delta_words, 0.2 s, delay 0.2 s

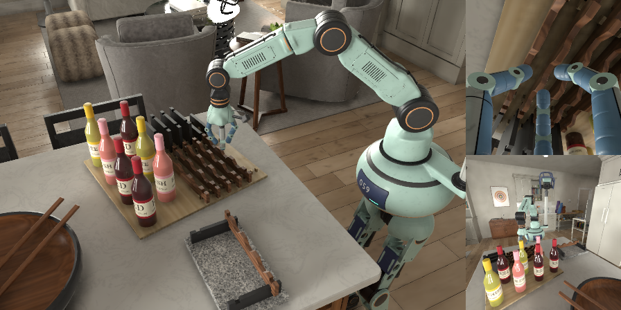R -49 842 1193, 1 100 0, -82 1 -57, 31, tips 0 -23 147, 20 12 146, -21 12 147. Base. Camera 954, -1 60 80, 100 2 0

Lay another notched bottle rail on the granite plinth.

R left 20 down 10 away 51 ccw 1 tipleft 1 close 1t500501499i500500500m500500500 B500500500
